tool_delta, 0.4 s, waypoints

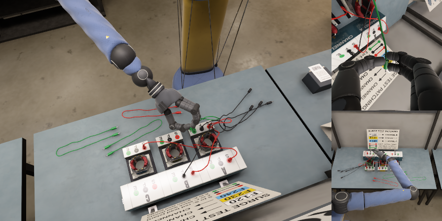R 70 706 299, 69 45 -56, 64 -74 19, 2, tips 0 -15 159, 15 7 160, -15 13 160. Base. Camera 992, -4 89 46, 100 5 0

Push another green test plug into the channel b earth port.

R426460521481483592498t500509495i500493496m500494497 B500500500
